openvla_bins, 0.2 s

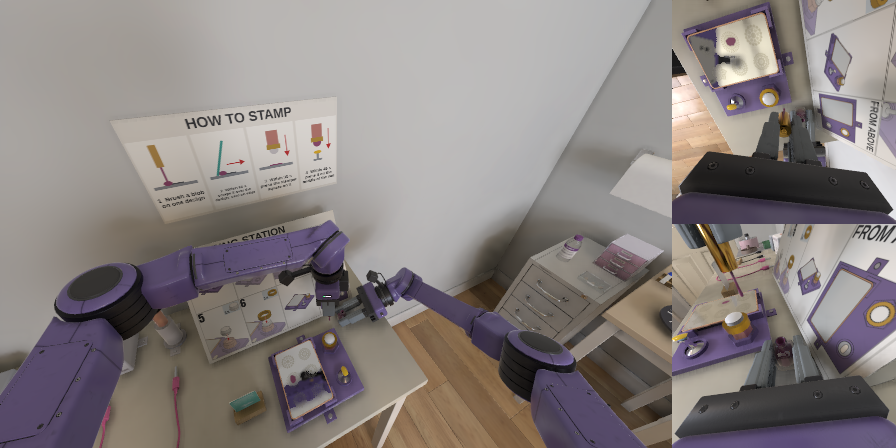R 17 267 727, -89 46 3, -28 -60 75, 27. L -18 202 614, 1 79 62, -3 -61 79, 17. Base. Camera 1465, 0 -78 -62

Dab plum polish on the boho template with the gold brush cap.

128 128 128 128 128 128 52 142 116 144 128 117 119 28 128 128 128
